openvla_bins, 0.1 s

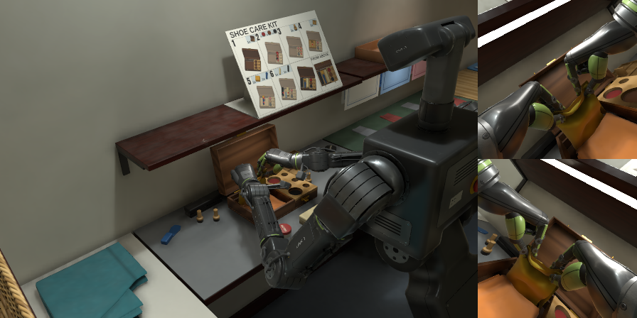R 80 49 1557, -55 55 62, -72 -69 -2, 0, tips 15 34 125, 24 48 125, 7 49 126, -11 43 56, -22 42 51. L 22 79 1516, -11 36 93, 24 91 -32, 0, tips 15 -35 126, 25 -48 125, 5 -49 126, -10 -43 56, -22 -42 51. Base. Camera 913, -6 -87 -48

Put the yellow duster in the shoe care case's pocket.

130 133 128 128 129 127 0 128 128 128 128 128 128 128 128 128 128 128 128 128 128 128 130 132 128 127 128 128 2 128 128 128 128 128 128 128 128 128 128 128 128 128 128 128 128 128 128
